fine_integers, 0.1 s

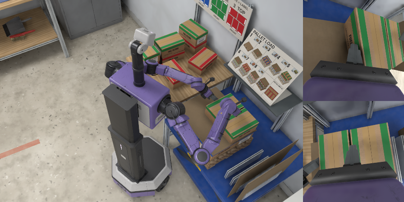R 426 -487 222, 60 -14 -78, -30 -95 -6, 0. L 467 -319 155, 34 -65 -68, -58 -71 39, 0. Base. Camera -695 -744 1705, 45 39 -80, 64 -77 -2
42600,-48723,22240,28874,-4710,10161,0,46686,-31879,15473,23568,-6291,7194,0,0,0,0

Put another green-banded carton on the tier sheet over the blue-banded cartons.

42600,-48760,22224,28877,-4715,10165,0,46797,-31557,15952,23553,-6314,7182,48,-2,0,-3
